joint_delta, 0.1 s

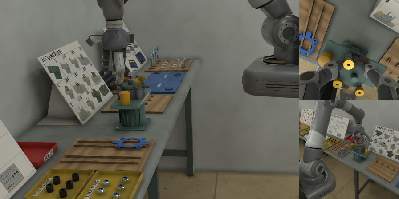R joints -26 29 -7 95 -14 67 54, 590 204 190, 0 0 -100, 60 -80 0, 26, tips 0 -26 176, 30 125 157, 0 24 178, -30 122 159. Torso joints 723. Base. Camera -160 1557 541, 41 -87 -27, -91 -41 -6

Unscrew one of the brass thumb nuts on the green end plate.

R463503451502530498733499t500499500i500499501m500500500r500503497 B500500500
